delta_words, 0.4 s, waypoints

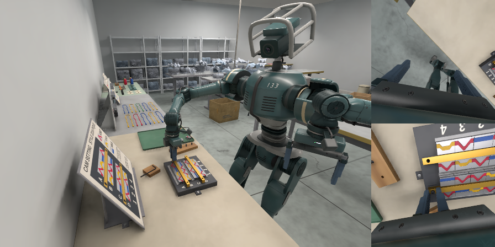R -64 515 801, 0 100 -1, 45 -1 -89, 17. L 365 341 450, 0 100 0, -80 0 60, 110. Base. Camera 574, 0 38 92, 100 0 0

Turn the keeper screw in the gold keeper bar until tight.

R up 1 ccw 41 close 17 L right 0 B500500500
